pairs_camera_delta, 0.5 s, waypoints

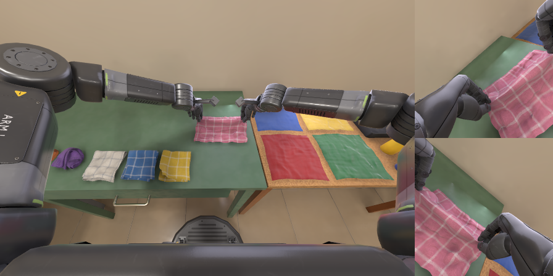R 170 -90 675, -7 61 79, -13 -79 60, 0, tips 14 39 124, 20 51 126, 4 50 125, -12 47 122, -28 49 109. L -38 -94 676, 7 61 79, -14 79 -59, 0, tips 15 -38 125, 22 -49 125, 5 -48 125, -13 -47 122, -28 -49 109. Base. Head 0 52. Camera 1416, 0 -60 -80

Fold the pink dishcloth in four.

R: position x=+7 y=-25 z=-39 rotation rx=-0.2 ry=-2.8 rz=+0.8 grip=+1 thumb thumb_x=+4 thumb_y=+28 thumb_z=-14 index index_x=+0 index_y=-18 index_z=-8 middle middle_x=+1 middle_y=-7 middle_z=-4 ring ring_x=+0 ring_y=+1 ring_z=+0 little little_x=+0 little_y=+1 little_z=+0 | L: position x=+3 y=-23 z=-40 rotation rx=-0.5 ry=+2.9 rz=-0.7 grip=+1 thumb thumb_x=+3 thumb_y=-32 thumb_z=-16 index index_x=-4 index_y=+18 index_z=-9 middle middle_x=+0 middle_y=+8 middle_z=-4 ring ring_x=+0 ring_y=+0 ring_z=+0 little little_x=+0 little_y=+0 little_z=+0 | base forward=+0 left=+0 turn_left=+0.0
